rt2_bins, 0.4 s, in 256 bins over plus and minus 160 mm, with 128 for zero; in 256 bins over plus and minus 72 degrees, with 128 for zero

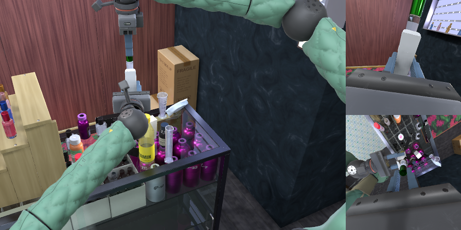R 829 204 446, 2 -1 -100, 94 -34 2, 20. L 830 204 320, 94 -34 0, -34 -94 0, 34. Base. Camera -106 534 916, 72 -37 -59, -45 -89 2

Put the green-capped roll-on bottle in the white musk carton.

0 116 132 128 128 128 128 223 128 128 128 128 128 128 187 128 128 128
